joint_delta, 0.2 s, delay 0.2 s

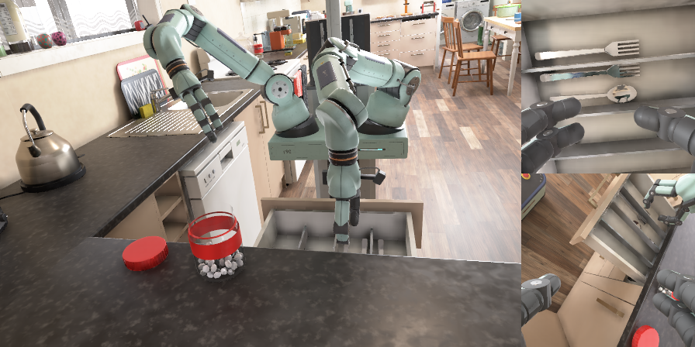R joints 61 25 70 97 -38 68 -43, 598 -273 329, 26 46 -85, 77 43 47, 111, tips 0 -68 177, 15 67 178, -15 66 178. L joints -39 78 -74 58 24 93 138, 741 87 123, 1 -1 -100, 100 -3 1, 55, tips 0 39 164, 15 -38 166, -15 -38 165. Torso joints 456. Camera 1467 162 622, -86 -31 -41, -28 95 -14

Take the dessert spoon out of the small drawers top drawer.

R656502653567540528249501t500500500i500500500m500500500 L509542496507548468511501t500500500i500500500m500500500
